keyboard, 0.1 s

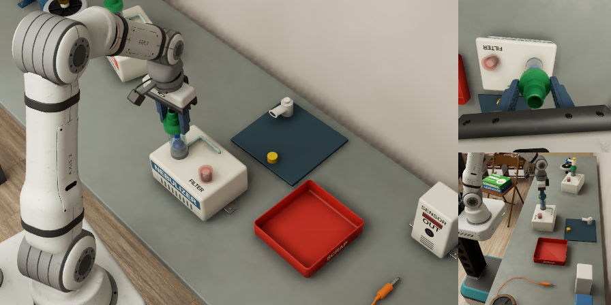R -185 1220 1144, 0 100 0, -79 0 62, 49. Base. Camera 2229, -4 76 65, 100 5 0

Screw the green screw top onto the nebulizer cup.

> f4 x10
